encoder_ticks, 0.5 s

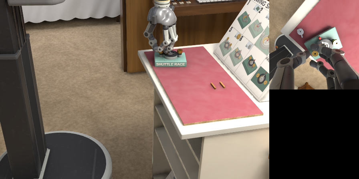R joints -43 63 -50 116 -89 -53 170, 522 -1 78, 0 0 -100, 82 -57 -1, 29, tips 0 -25 175, 30 -4 167, 0 27 178, -30 -4 167. Torso joints 911. Base. Camera 386 -1414 717, 2 86 -51, 100 -2 -1
1562,2767,1475,3372,1038,1450,3980,29,0,-25,175,30,-4,167,0,27,178,-30,-4,167,911,0,0,2048

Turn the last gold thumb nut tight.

1560,2764,1472,3375,1039,1453,3691,29,0,-25,175,30,-3,168,0,27,178,-30,-3,167,911,0,0,2048
